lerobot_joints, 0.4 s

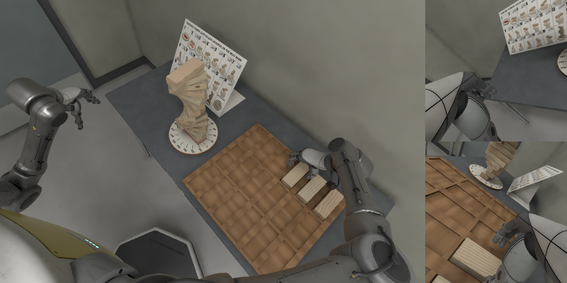R joints 39 62 -50 67 112 -56 -71, 630 -477 786, 0 0 -100, 46 89 0, 62, tips 12 12 134, 25 90 136, 7 90 136, -11 43 71. L joints 6 23 -6 140 8 -109 33, 476 335 949, -1 0 -100, -97 -26 1, 104, tips 9 10 133, 25 -112 135, 6 -113 135, -11 -113 131. Torso joints 768. Base. Camera 175 -276 1587, 48 19 -86, 37 -93 1
{"right_j1.pos": 38.7, "right_j2.pos": 61.7, "right_j3.pos": -49.5, "right_j4.pos": 66.5, "right_j5.pos": 112.4, "right_j6.pos": -55.8, "right_j7.pos": -70.6, "right_grip.pos": 60, "right_thumb_x.pos": 12.2, "right_thumb_y.pos": 11.7, "right_thumb_z.pos": 134.2, "right_index_x.pos": 25.3, "right_index_y.pos": 90.1, "right_index_z.pos": 135.6, "right_middle_x.pos": 7.1, "right_middle_y.pos": 90.4, "right_middle_z.pos": 135.9, "right_ring_x.pos": -10.8, "right_ring_y.pos": 43.0, "right_ring_z.pos": 70.9, "left_j1.pos": 5.8, "left_j2.pos": 23.2, "left_j3.pos": -6.0, "left_j4.pos": 140.2, "left_j5.pos": 7.7, "left_j6.pos": -109.1, "left_j7.pos": 33.0, "left_grip.pos": 100, "left_thumb_x.pos": 8.8, "left_thumb_y.pos": 9.9, "left_thumb_z.pos": 133.1, "left_index_x.pos": 24.9, "left_index_y.pos": -112.5, "left_index_z.pos": 134.8, "left_middle_x.pos": 6.5, "left_middle_y.pos": -112.6, "left_middle_z.pos": 135.3, "left_ring_x.pos": -11.4, "left_ring_y.pos": -113.3, "left_ring_z.pos": 131.3, "t1.pos": 767.8, "forward.pos": 0.0, "left.pos": 0.0, "turn_left.pos": 0.0}

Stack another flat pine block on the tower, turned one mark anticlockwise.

{"right_j1.pos": 38.2, "right_j2.pos": 59.4, "right_j3.pos": -49.1, "right_j4.pos": 63.3, "right_j5.pos": 112.0, "right_j6.pos": -55.8, "right_j7.pos": -72.9, "right_grip.pos": 56, "right_thumb_x.pos": 12.7, "right_thumb_y.pos": 14.7, "right_thumb_z.pos": 134.2, "right_index_x.pos": 25.3, "right_index_y.pos": 87.1, "right_index_z.pos": 135.6, "right_middle_x.pos": 7.1, "right_middle_y.pos": 86.4, "right_middle_z.pos": 135.9, "right_ring_x.pos": -10.8, "right_ring_y.pos": 43.2, "right_ring_z.pos": 70.6, "left_j1.pos": 5.8, "left_j2.pos": 23.2, "left_j3.pos": -6.0, "left_j4.pos": 140.2, "left_j5.pos": 7.7, "left_j6.pos": -109.1, "left_j7.pos": 33.0, "left_grip.pos": 100, "left_thumb_x.pos": 8.8, "left_thumb_y.pos": 9.9, "left_thumb_z.pos": 133.1, "left_index_x.pos": 24.9, "left_index_y.pos": -112.5, "left_index_z.pos": 134.8, "left_middle_x.pos": 6.5, "left_middle_y.pos": -112.6, "left_middle_z.pos": 135.3, "left_ring_x.pos": -11.4, "left_ring_y.pos": -113.3, "left_ring_z.pos": 131.3, "t1.pos": 767.8, "forward.pos": -0.1, "left.pos": 0.0, "turn_left.pos": 0.0}
